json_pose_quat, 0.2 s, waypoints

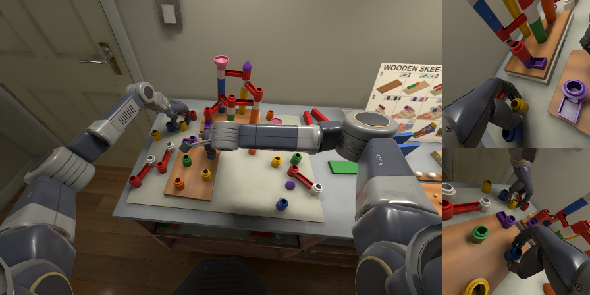R 511 15 876, 1 0 -100, 97 26 1, 31, tips 16 25 124, 24 70 125, 6 71 125, -11 43 56, -22 42 51. L 681 138 859, 0 0 -100, -71 71 0, 25, tips 16 -29 124, 24 -68 125, 7 -68 125, -10 -43 56, -22 -42 51. Base. Camera 110 -3 1407, 62 -3 -78, -5 -100 0
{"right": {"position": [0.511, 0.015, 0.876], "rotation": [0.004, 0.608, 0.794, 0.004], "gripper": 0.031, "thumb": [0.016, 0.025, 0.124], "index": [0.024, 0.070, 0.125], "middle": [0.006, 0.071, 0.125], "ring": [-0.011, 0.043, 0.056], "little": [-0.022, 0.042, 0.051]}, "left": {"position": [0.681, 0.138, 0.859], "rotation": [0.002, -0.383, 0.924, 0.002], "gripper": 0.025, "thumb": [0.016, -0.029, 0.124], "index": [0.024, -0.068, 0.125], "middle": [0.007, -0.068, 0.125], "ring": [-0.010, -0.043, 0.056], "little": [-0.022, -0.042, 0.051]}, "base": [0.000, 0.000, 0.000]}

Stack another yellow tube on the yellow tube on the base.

{"right": {"position": [0.510, 0.001, 0.926], "rotation": [-0.001, 0.608, 0.794, -0.001], "gripper": 0.042, "thumb": [0.015, 0.019, 0.124], "index": [0.024, 0.076, 0.125], "middle": [0.006, 0.076, 0.125], "ring": [-0.010, 0.040, 0.063], "little": [-0.021, 0.039, 0.056]}, "left": {"position": [0.667, 0.133, 0.908], "rotation": [-0.001, -0.381, 0.925, 0.000], "gripper": 0.010, "thumb": [0.018, -0.049, 0.118], "index": [0.022, -0.058, 0.122], "middle": [0.006, -0.059, 0.122], "ring": [-0.011, -0.043, 0.056]}}
